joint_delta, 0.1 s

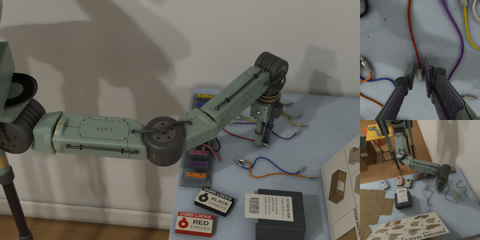R joints 19 86 -74 58 78 -102 79, 878 107 25, 0 0 -100, 66 75 0, 18. Torso joints 602. Base. Camera 524 -973 1015, 8 76 -64, 99 -10 0

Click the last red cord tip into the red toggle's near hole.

R502498491503504509501500 T497
